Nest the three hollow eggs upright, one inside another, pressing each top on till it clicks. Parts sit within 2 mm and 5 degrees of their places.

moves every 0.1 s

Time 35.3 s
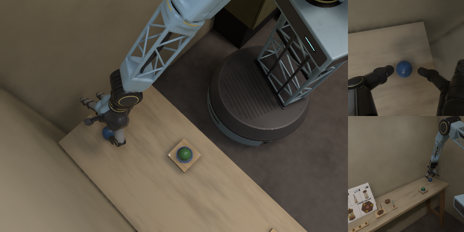C572 R444748318462591483450495586057t500458666i530624657m500539668r470625657e536594358

R500520500m500496493
R500517500t500502497m500495494
R500511500t500501498m500495496
Rt500502497m500496499
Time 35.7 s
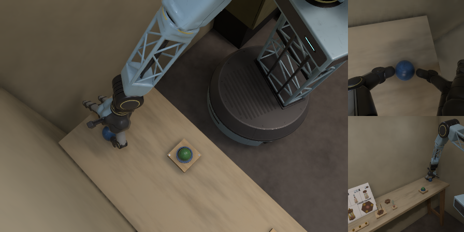C572 R445756318462591483450495586048t500462660i530624657m500533661r470625657e533598357

R500501500t500502497m500496499
Rt500503498m500494500
Rt500503500
Rt500504500m500495500
Rt500499501m500498499
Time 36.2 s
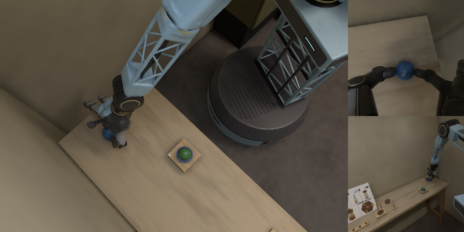C572 R444756318462591483450495586041t500464658i530624657m500529661r470625657e532598357

Rt500501500i500496504m500495497r500498502
Rt500502500i500493506m500494497r500493506
Rt500503499i500493506r500491508
Ri500492506r500491507
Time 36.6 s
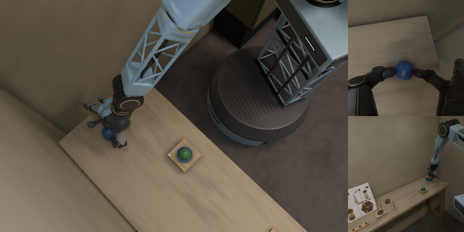C572 R444756318462591483450495586041t500464659i530619662m500528660r470619662e532598357

R500500500t500504498i500492506m500494498r500493506
R500494500i500492506m500493497r500494504
R501486500i500492505r500497502
R503473500500499501500i500492505r500497502
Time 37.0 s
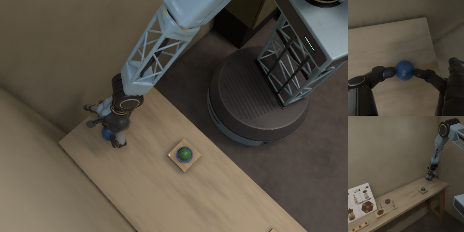C572 R445753318462591483449495586041t500464658i530610669m500528660r470610669e534596357

R508463499500497500500i500493504r500494503
R519459497500496500500i500492504m500493498r500495503
R529462495500495500500e525465512
R541473492500494500500t500505498i500494503r500494503
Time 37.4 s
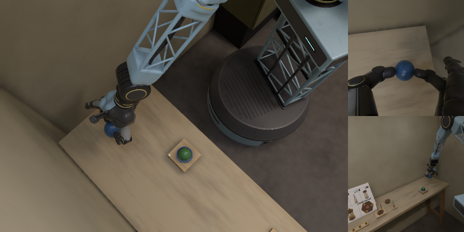C572 R450739317462590481446495584041t500463658i530602673m500528660r470605672e543583362

R547485492500494499500i500494503r500495502
R551495490500493499500
R552499490500493500500r500496502
R553500491501493499500r500495502
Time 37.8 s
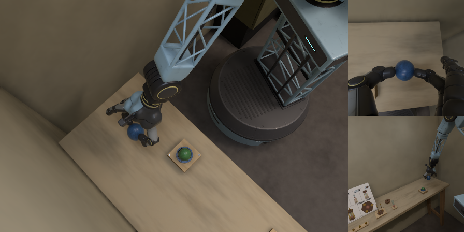C572 R471733313464590477438495578041t500464658i530596676m500528661r470600674e552574364

R553500490501493499500
R552500490500493500500
R552501491500494499500
R550501491500495499500
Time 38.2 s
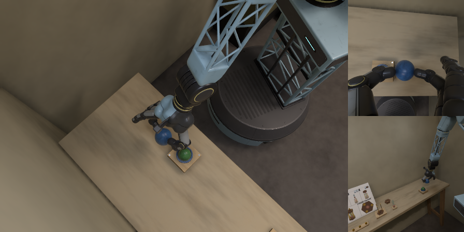C572 R497733309467591474429495570041t500464658i530595676m500528661r470595676e561568363

R547502491500495499500
R540503492500496500500
R532505495500497500500
R523507496
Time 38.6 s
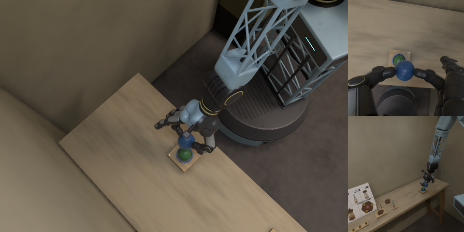C572 R515734306468590472425494566041t500464658i530595676m500528661r470595676e569566360

R513508497
R506506499500500499500
hold
R500500500
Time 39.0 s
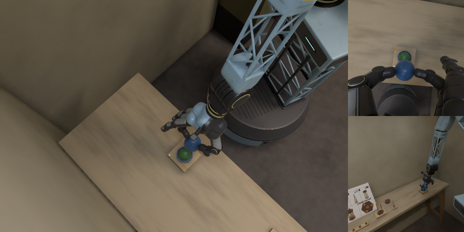C572 R518736305469591471425495566041t500464658i530595676m500528661r470595676e569567359

hold
hold
hold
R495501495t500508497i500503498m500488495r500503499
R490502489t500512495m500482492
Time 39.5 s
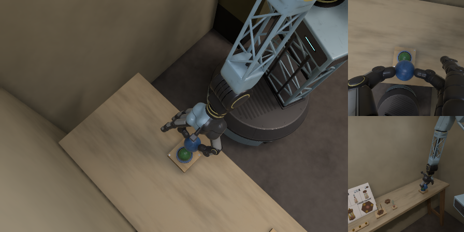C572 R517737304469591471425495566041t500464658i530595676m500528660r470595676e568567358

R487508485t500513495i500502499m500481491r500502499
R486514484i500499500m500480491r500499500
R490518489t500513494i500498501r500498501
R495519495
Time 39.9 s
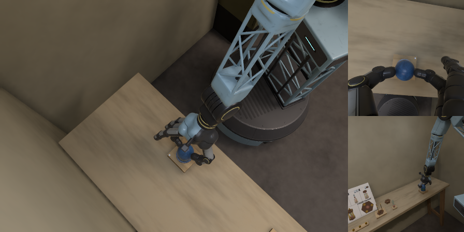C572 R512742298469591472425495566041t500464659i530596675m500528660r470596675e564573353

R499514499i500499501
R500510500
R500506500
R500506501
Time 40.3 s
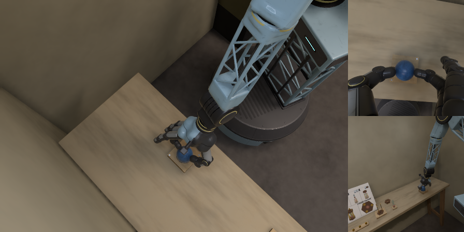C572 R512747297469591472425495566041t500464658i530595676m500528661r470595676e561577351

R500505501
R500507501
R500510500
R501510500
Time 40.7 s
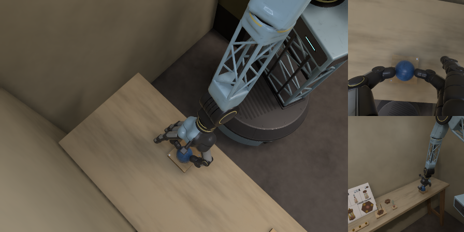C572 R512748297469590471425495566042t500464657i530595676m500529660r470595676e560577351

R501510501
Rt500512497i500499500m500479491r500499500
hold
hold
R500507501t500506499m500489497
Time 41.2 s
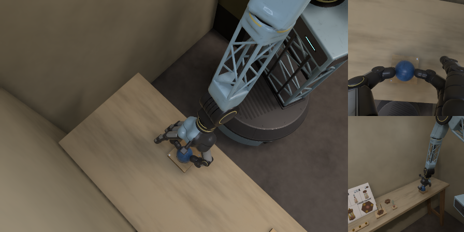C572 R512748297469590471425495566042t500464657i530594676m500529659r470594676e560578351

R500505501t500500499i500501500m500500501r500501500
R501503500t500500501
R501501500t500500501m500501500
R500499500t500500502m500501500
